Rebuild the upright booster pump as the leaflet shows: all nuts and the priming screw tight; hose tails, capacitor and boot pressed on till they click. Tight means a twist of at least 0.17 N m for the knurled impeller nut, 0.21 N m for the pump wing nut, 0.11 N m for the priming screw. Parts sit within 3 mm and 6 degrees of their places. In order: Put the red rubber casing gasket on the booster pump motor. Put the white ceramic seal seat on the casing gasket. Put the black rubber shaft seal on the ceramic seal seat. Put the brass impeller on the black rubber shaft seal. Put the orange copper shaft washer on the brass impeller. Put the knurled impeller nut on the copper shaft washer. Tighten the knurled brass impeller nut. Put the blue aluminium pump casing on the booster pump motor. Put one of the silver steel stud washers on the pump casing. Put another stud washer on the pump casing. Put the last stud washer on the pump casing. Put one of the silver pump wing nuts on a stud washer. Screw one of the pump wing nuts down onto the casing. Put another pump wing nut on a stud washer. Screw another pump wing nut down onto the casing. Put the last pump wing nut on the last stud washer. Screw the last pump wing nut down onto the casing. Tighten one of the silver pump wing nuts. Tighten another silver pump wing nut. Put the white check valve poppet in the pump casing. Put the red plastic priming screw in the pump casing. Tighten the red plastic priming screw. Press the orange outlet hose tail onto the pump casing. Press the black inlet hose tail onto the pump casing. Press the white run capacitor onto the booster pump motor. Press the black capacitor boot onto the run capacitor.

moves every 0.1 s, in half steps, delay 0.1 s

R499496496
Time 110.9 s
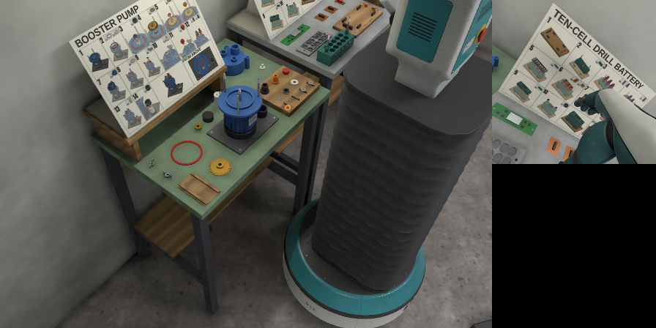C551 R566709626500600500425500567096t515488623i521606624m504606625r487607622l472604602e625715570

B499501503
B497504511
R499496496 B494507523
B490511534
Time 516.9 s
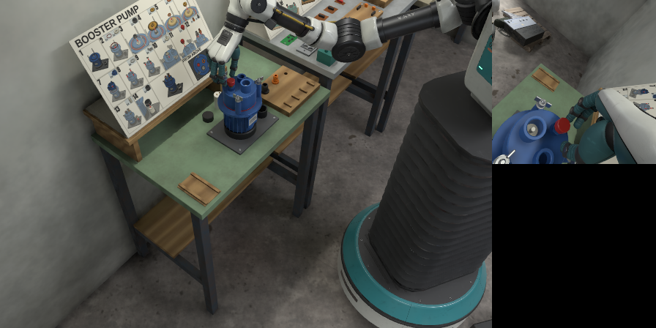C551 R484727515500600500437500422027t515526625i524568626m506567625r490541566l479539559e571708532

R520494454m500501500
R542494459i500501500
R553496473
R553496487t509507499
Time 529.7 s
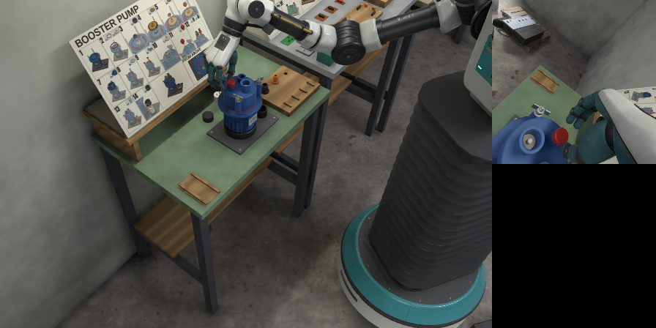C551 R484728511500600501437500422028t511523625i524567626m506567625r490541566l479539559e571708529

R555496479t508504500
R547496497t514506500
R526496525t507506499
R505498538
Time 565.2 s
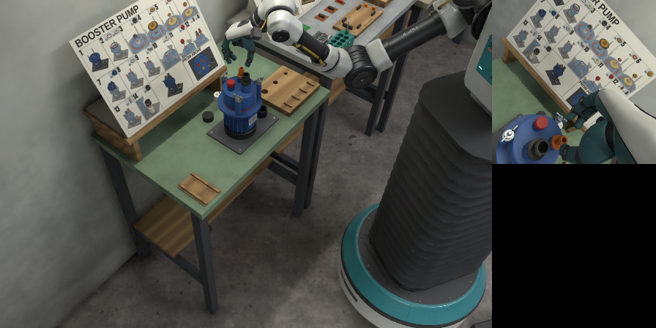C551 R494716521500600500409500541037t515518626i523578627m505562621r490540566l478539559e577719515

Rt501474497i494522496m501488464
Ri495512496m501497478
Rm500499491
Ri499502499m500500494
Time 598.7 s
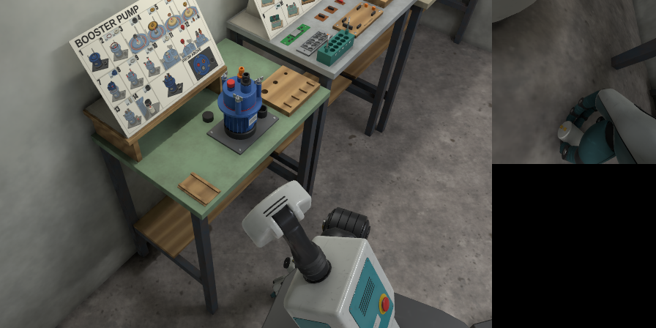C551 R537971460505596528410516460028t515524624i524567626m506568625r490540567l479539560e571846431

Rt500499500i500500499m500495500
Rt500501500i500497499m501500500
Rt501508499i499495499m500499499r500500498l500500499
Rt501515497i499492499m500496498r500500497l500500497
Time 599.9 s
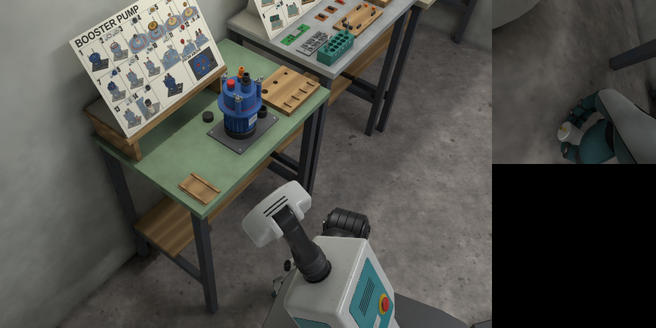C551 R537968460505596528410516460024t515525624i524564626m507565625r491540559l479540554e575846428

R500464500
R500464500
R500470500502500501500r499501499l500501499
R500482500
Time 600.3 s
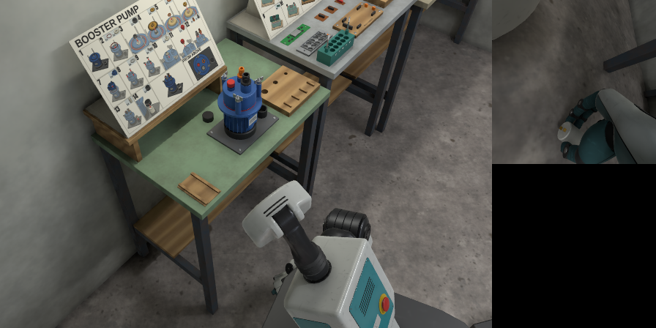C551 R537962460505596528410516460024t515525624i524564626m507565625r491541557l479541552e584845424

hold
Rt503518495r500502499
hold
R500492500
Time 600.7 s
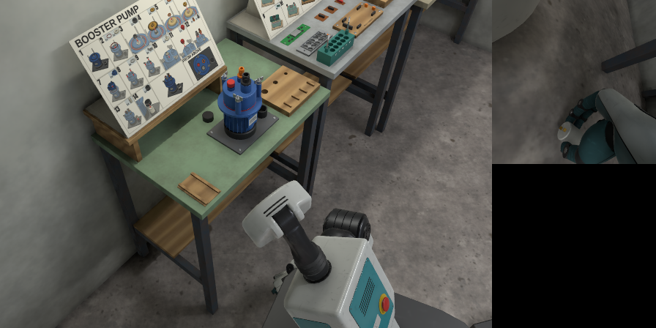C551 R537961460504596528410516460024t515525624i524564626m507565625r490543556l478542551e586845423

R500474500
R497452501500502500500
R494426501499506502500
R493412503498510503500
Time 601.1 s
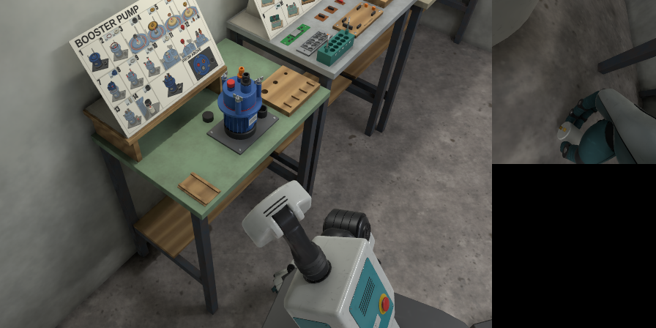C551 R537955460504596528409516461024t516525624i524564626m507565625r490543556l478542551e590844422

R494410506496522507500
R493418507493532507500
R493426507491540511500
R492432509491540511500
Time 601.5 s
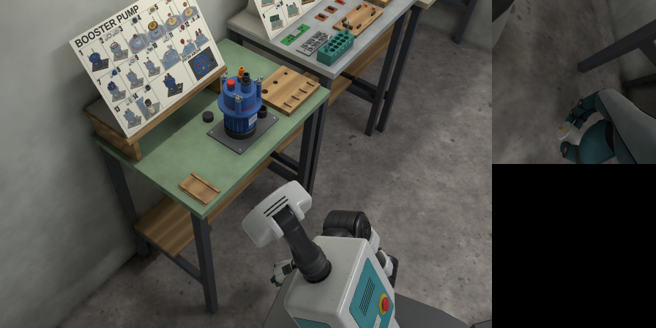C551 R536939461505597523404511475024t516525624i524564626m507565625r490543556l478542551e602839419

R493436507491542511500
R490438508491542511500
R491442506491542511500
R491444506491542511500
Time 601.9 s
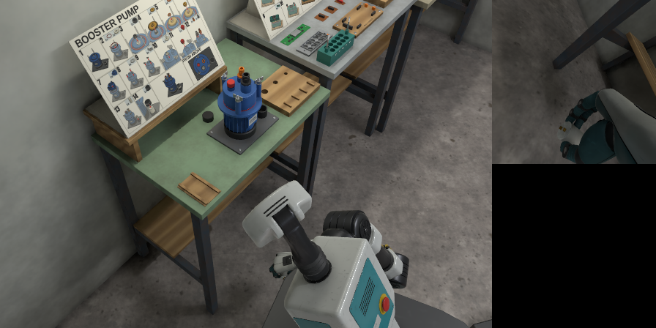C551 R534928463504599516400503502024t516525624i524564626m507565625r490543556l478542551e609835418

R491446506491542511500
R491448506491542511500
R493448507491542511500
R492448509491542511500
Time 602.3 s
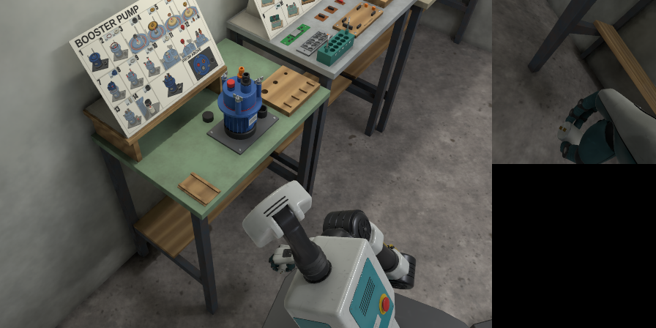C551 R532918464500600508404498529024t516525624i524564626m507565625r490543556l478542551e613832416

R490448508491540511500
R490448508491540511500
R491448506491542511500
R493448507489542510500
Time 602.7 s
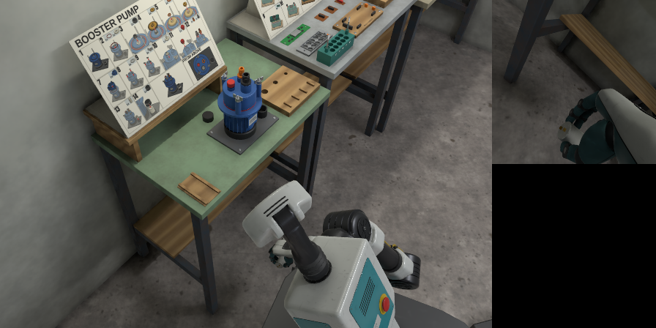C551 R530909465495600502416495553024t516525624i524564626m507565625r490543556l478542551e616830415

R491448506489542510500
R490446508491540511500
R491446506491540511500
R491444506491542511500
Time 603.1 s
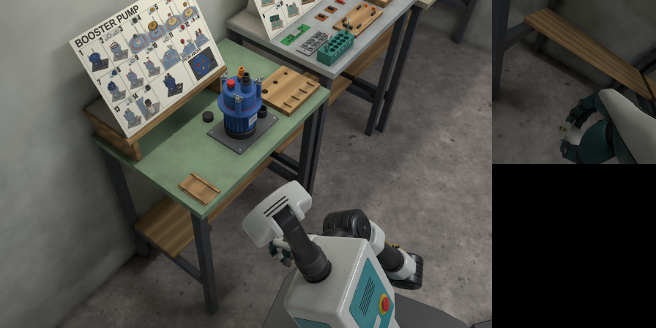C551 R528899466489599497433495574024t516525624i524564626m507565625r490543556l478542551e618828414

R490440508491542511500
R490438508491542511500
R489436510491540511500
R488434509490540508500
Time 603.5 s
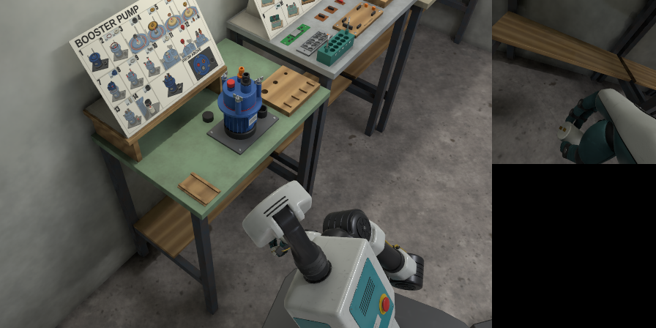C551 R526890468482598495454496588024t516525624i524564626m507565625r490543556l478542551e618828414

R489440507493532507500
R491450504494524506500
R496470502498514503500
hold
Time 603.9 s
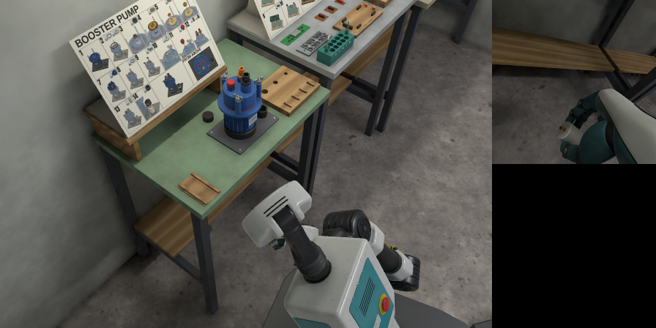C551 R524878469475597494476500597024t516525624i524564626m507565625r490543556l478542551e616830414

hold
R500496500500500500500
hold
hold
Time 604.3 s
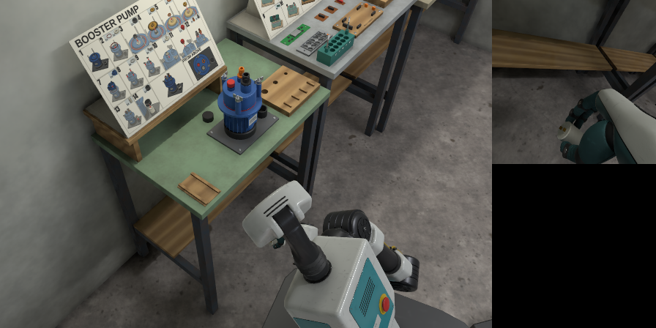C551 R524877469475597494478500597024t516525624i524564626m507565625r490543556l478542551e615830414

R499492497
R498484499t502517496i499488496m499493498e499492502
R497472501e497482498
R497458501502500501500e495470497
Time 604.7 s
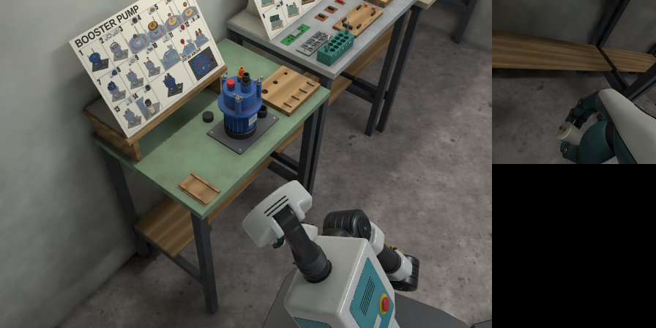C551 R523876469474596494477500597024t515525624i524564626m506565625r490543556l478542551e615830414

R498450499e495462492
R500444500502500501500e496458495
R498438499e497454498
R499442497e496456495
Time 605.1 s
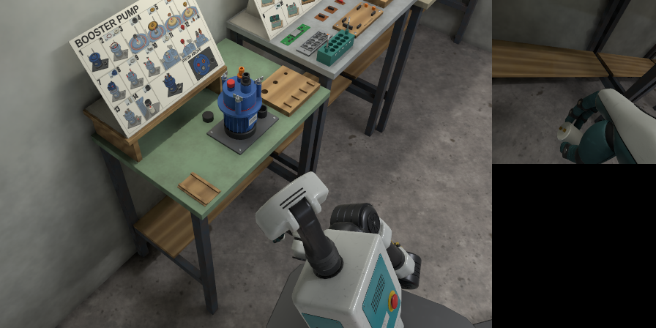C551 R523866470473596495477499597024t515525624i525564625m506564625r490543556l478542551e614824413

R499448497e494456494
R501454498e494456491
R501452498500500500500e495454492
R501452498e496454495
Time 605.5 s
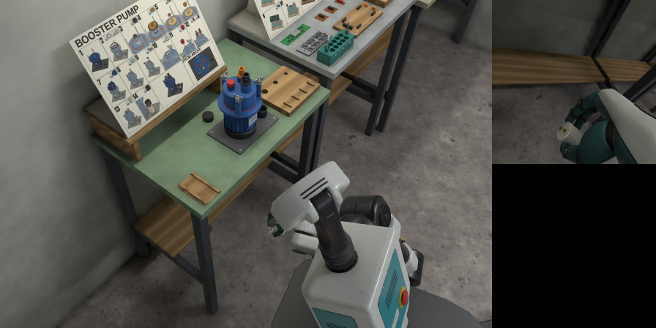C551 R523856470473596495477499597024t515525624i525564625m506564625r490543556l478542551e613816411

R501452498e496454495
R501450498e496454495
R501452498e496454495
R501452498e496454495
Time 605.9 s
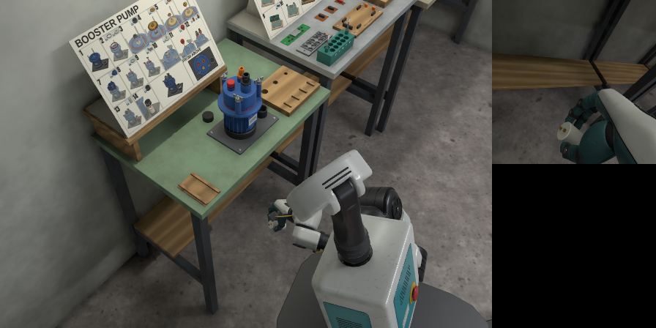C551 R523848470473596495477499597024t515525624i525564625m506564625r490543556l478542551e612807409

R501454498e496454495
R501452498e496454495
R501452498e496454495
R501452498e498454496
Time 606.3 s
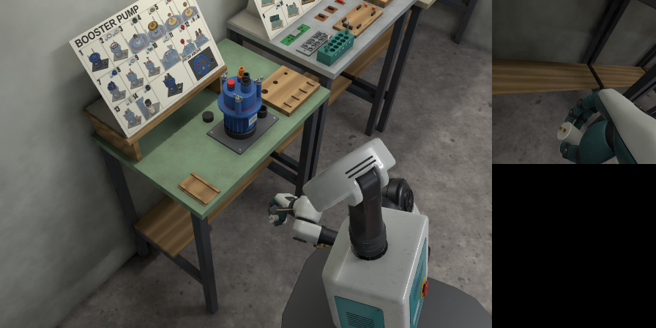C551 R523839470473596495477499597024t515525624i525564625m506564625r490543556l478542551e612798408

R501454498e497454498
R501456498e498454496
R501454498e497454498
R501452498498500499500e497454498
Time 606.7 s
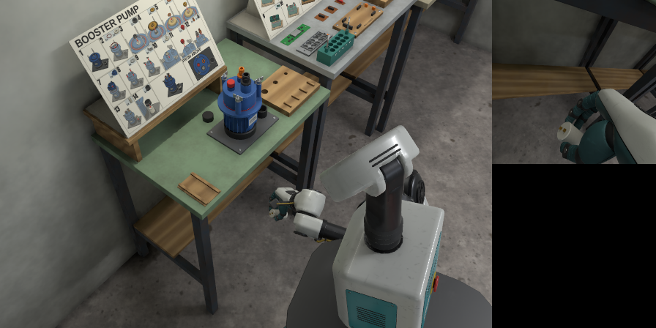C551 R523831470473596495477499597024t515525624i525564625m506564625r490543556l478542551e611790407

R502454497e497454498
R502458497e498454496
R502462497501500498500e499454494
R501470498e498460496
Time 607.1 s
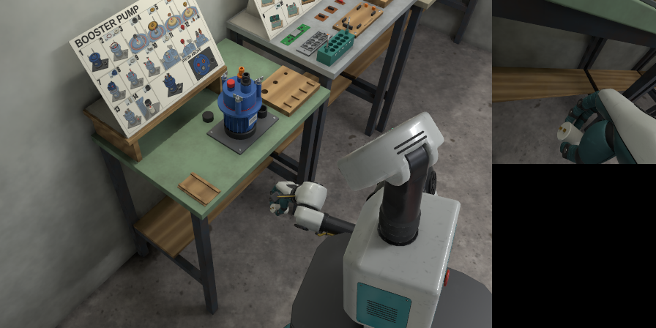C551 R523823469474596494477500597024t515525624i525564625m506564625r490543556l478542551e610781406

R502484497e499474497
hold
hold
R500494500500500500500
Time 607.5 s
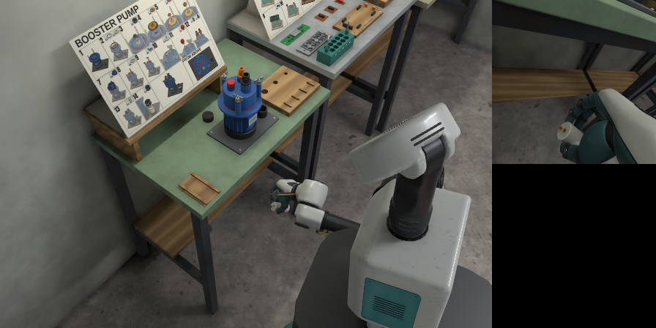C551 R524821469475597494477500597024t515525624i525564625m506564625r490543556l478542551e610775405

hold
hold
R503482514501504506500
R508468529503510511500
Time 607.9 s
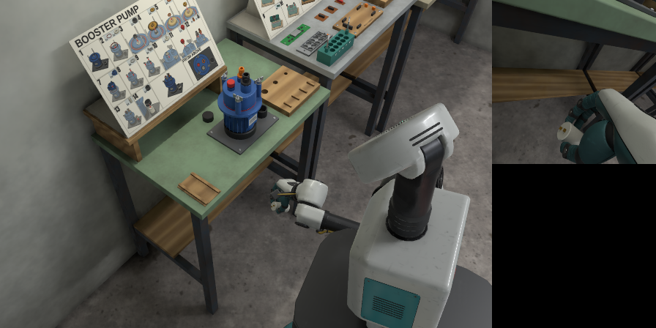C551 R524821469475597494477500597024t515525624i525564625m506564625r490543556l478542551e610775405

R516448547505516519500t503517496m500495498
R520438552505522526500
R522430551507524530500
R522430544506526532500
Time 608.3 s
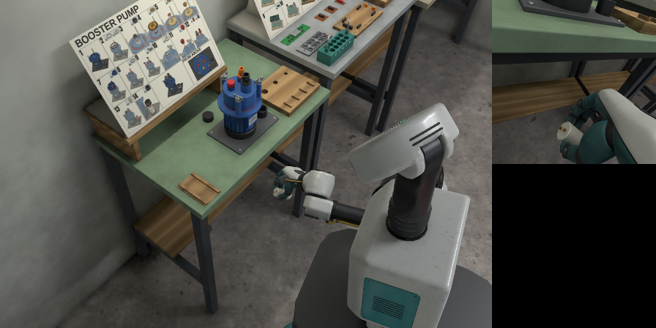C551 R526811478461592500489495599024t516525624i525564625m506564625r490543556l478542551e618772414

R519430538506526532500
R519430530506526532500t502516496i498490497
R519432526506526532500
R520430522506526532500
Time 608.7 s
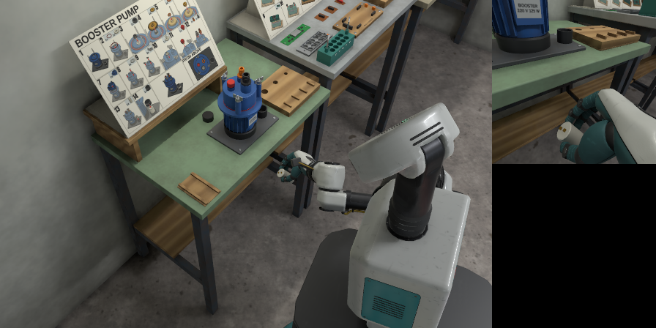C551 R530798486444582512507491599024t516525624i524564625m506564625r490543556l478542551e629763425

R520432517506526532500
R518430513506526532500
R516432512506526532500
R512430515506528532500
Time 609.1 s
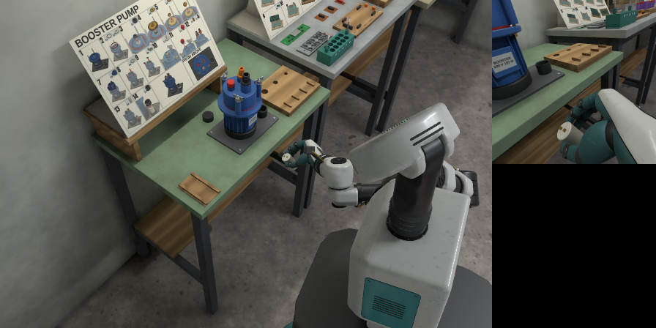C551 R533785490431568525526490596024t516525624i524564625m506564625r490543556l478542551e636753434

R507432519506528532500
R501434524506526532500
R491438534508526533500
R483442543509526531500
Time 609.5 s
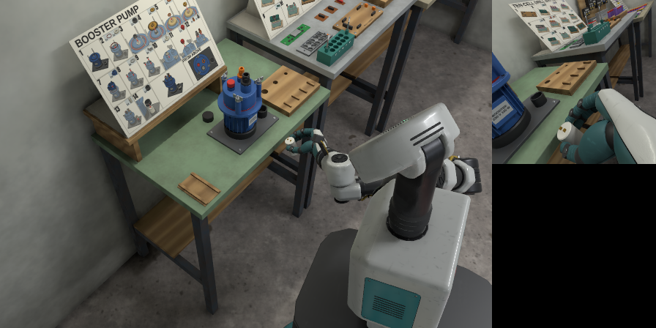C551 R534772495424552540544494590024t516525624i524564625m506564625r490543556l478542551e637748440

R472448553506528532500
R462454561506526532500
R452464567505524529500
R447472571506520525500
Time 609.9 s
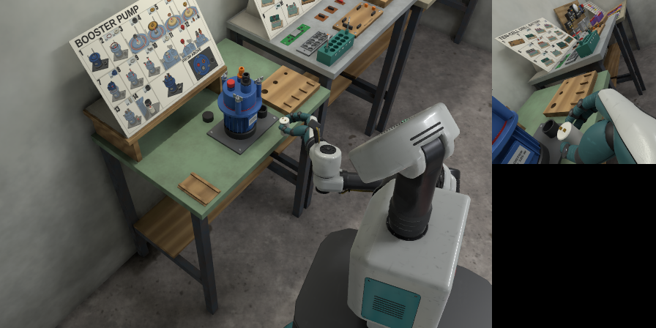C551 R529762507424533555559502581024t516525624i524564625m506564625r490543556l478542551e627756440

R446472572504514517500
R446472572
R449474572
R453482565
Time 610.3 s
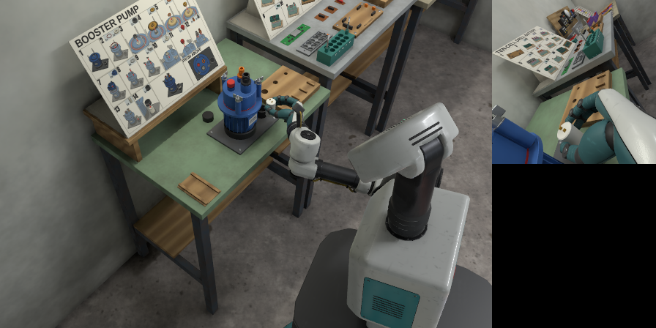C551 R518758521426525562565506576024t516525624i524564625m506564625r490543556l478542551e609765441

R468500544
R484516523
R497518505
R500506500
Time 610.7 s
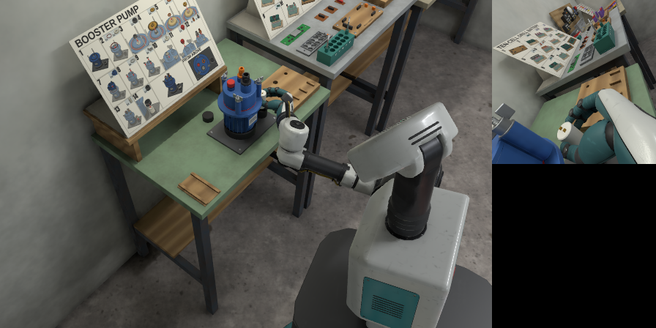C551 R512759529426525562565506576024t516525624i524564625m506564625r490543556l478542551e599766444

hold
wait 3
R502496497
R503494495
hold
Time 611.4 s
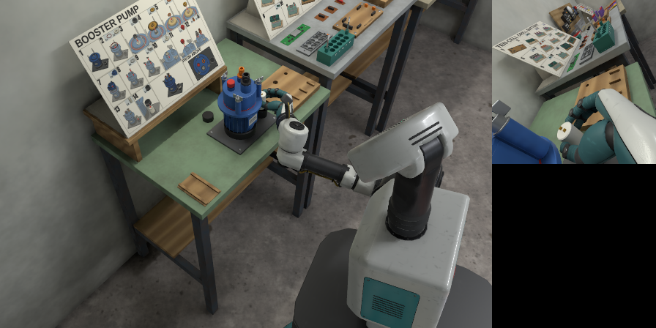C551 R512760529426525562565506576024t516525624i524564625m506564625r490543556l478542551e598766444

hold
R499496497
hold
hold
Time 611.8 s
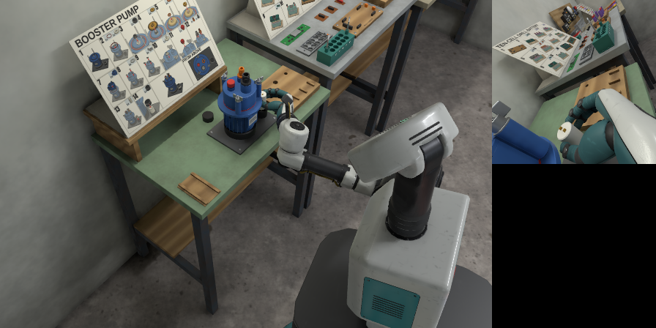C551 R513759529426525562565506576024t516525624i524564625m506564625r490543556l478542551e599766444

R501500498
R502506497
R502510497
R502510497
R501508498
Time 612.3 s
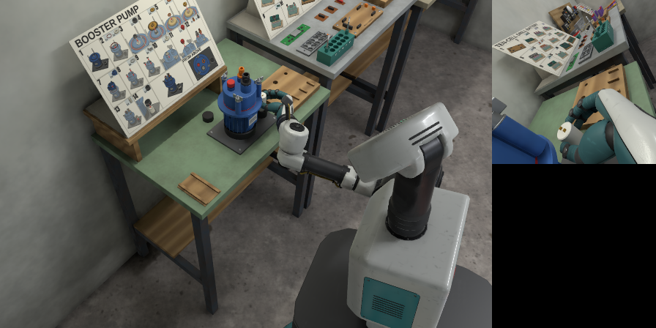C551 R513761529426525562565506576024t516525624i524564625m506564625r490543556l478542551e599767443

R501508498
R499512497
R499494497t501515497i498488496
hold
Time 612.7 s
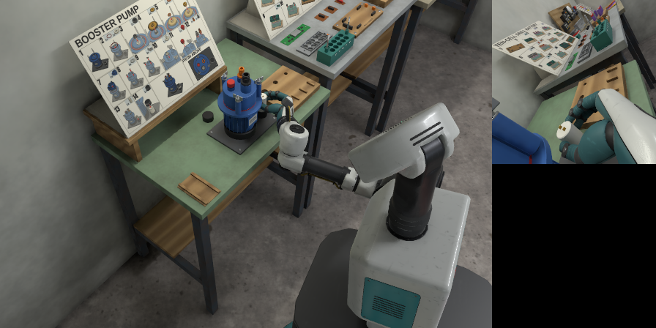C551 R513762529426524562565506576024t517526624i525565626m507565625r490543556l478542551e599767442

hold
hold
hold
hold
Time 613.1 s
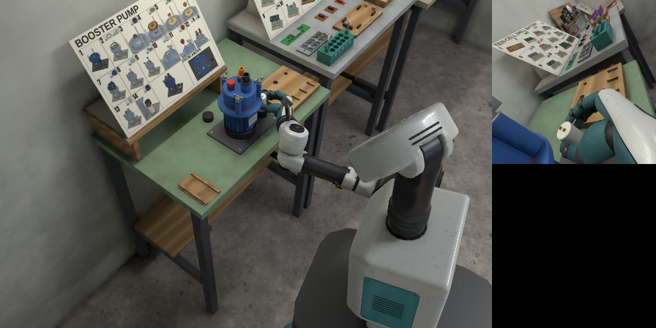C551 R513762529426525562565506576025t516525625i525564625m506565625r490543556l478542551e599767443

hold
R501498498
R502500497
R502502497
